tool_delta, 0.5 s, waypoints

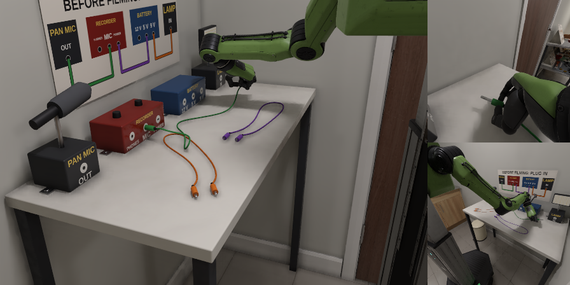R 86 381 1308, -4 86 51, 100 0 7, 2, tips 18 34 106, 19 59 107, 7 45 63, -10 43 56. Base. Camera 419, -1 41 91, 100 2 0

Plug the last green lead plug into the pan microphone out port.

R412462434537500479498t501507497i501492496m500500500r500500500 B500500500
